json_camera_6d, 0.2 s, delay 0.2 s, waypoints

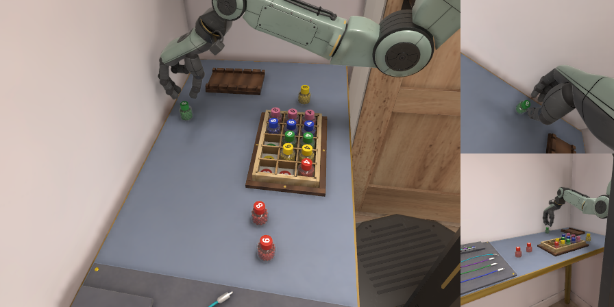R -117 -158 871, 1 70 72, -98 -14 16, 26, tips 20 33 149, 31 78 150, 8 78 150, -13 49 80. Base. Camera 574, -8 -70 -71
{"arm": {"position": [-0.117, -0.158, 0.871], "rotation": [-0.208, 0.703, -0.680, -0.978, -0.139, 0.155], "gripper": 0.026, "thumb": [0.020, 0.033, 0.149], "index": [0.031, 0.078, 0.150], "middle": [0.008, 0.078, 0.150], "ring": [-0.013, 0.049, 0.080]}, "base": [0.000, 0.000, 0.000]}

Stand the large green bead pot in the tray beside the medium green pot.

{"arm": {"position": [-0.117, -0.152, 0.871], "rotation": [-0.202, 0.708, -0.677, -0.979, -0.138, 0.148], "gripper": 0.025, "thumb": [0.020, 0.033, 0.148], "index": [0.031, 0.078, 0.150], "middle": [0.008, 0.079, 0.150], "ring": [-0.013, 0.049, 0.079]}, "base": [-0.001, 0.000, 0.000]}
